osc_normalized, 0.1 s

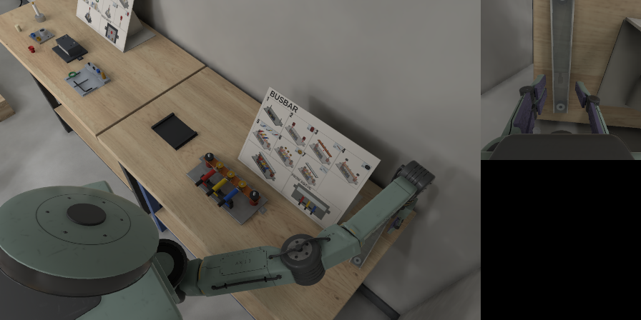R 870 -194 61, -1 0 -100, -31 95 1, 53. Base. Camera 222 -347 1086, 33 48 -82, 82 -57 0

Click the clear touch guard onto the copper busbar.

[0.000, 0.003, -0.011, 0.000, 0.000, 0.000, 0.12, 0.000, 0.000, 0.000]
